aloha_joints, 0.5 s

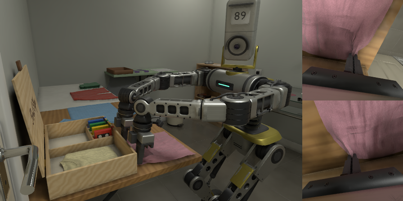R joints 90 1 -96 41 -89 81 -144, 603 -37 14, 11 0 -99, -8 100 0, 2. L joints 89 19 -92 61 -95 83 -132, 586 124 14, 11 1 -99, -9 100 0, 2. Torso joints 268. Base. Camera 785 735 423, -36 -89 -27, -93 37 1
[1.549, 0.332, -1.605, 1.073, -1.652, 1.453, -2.307, 0.02, 1.570, 0.018, -1.673, 0.720, -1.561, 1.418, -2.518, 0.02, 0.268, 0.000, 0.000, 0.000]

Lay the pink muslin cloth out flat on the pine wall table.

[1.573, 0.385, -1.602, 1.191, -1.666, 1.454, -2.241, 0.00, 1.603, 0.089, -1.672, 0.878, -1.573, 1.412, -2.431, 0.05, 0.268, 0.000, 0.000, 0.000]
